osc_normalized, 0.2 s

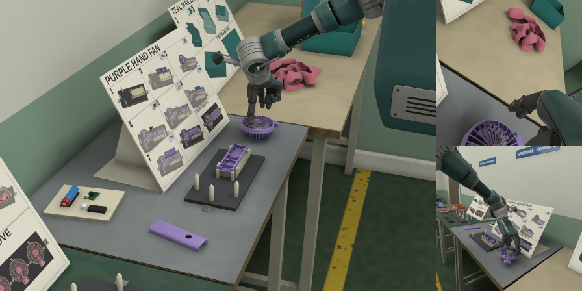R 488 -518 73, 0 0 -100, 0 -100 0, 96, tips 15 -12 123, 24 106 124, 6 106 126, -10 40 66, -22 39 60. Base. Camera -3 941 783, 34 -82 -47, -92 -39 1

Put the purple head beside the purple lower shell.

[0.000, 0.004, -0.113, -0.001, -0.001, 0.013, -1.00, 0.000, 0.000, 0.000, 0.000, 0.000, 0.000, 0.000, 0.000, 0.000, 0.000, 0.000, 0.000, 0.000, 0.000, 0.000, 0.000, 0.000, 0.000]
